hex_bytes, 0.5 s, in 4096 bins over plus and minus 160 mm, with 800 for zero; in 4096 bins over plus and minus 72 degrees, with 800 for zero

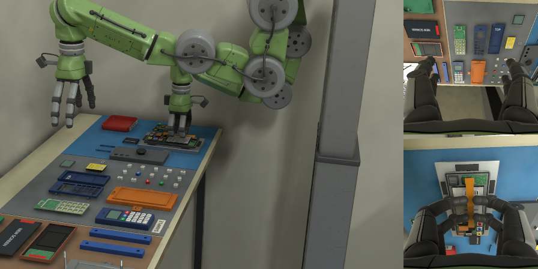R -43 717 1807, -1 100 0, -20 0 -98, 6, tips 18 -11 130, 18 10 130, -18 11 130, -18 -11 130. L -297 506 1409, 0 100 0, 20 0 98, 126, tips 18 74 147, 18 -74 147, -18 -74 147, -18 74 147. Base. Camera 1616, 1 37 93, 100 -4 0

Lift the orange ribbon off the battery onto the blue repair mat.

9EBC537CA800800800FFF800800800800800800800800800800800800800800800800800800000800800800800800800800800800800800800800800800
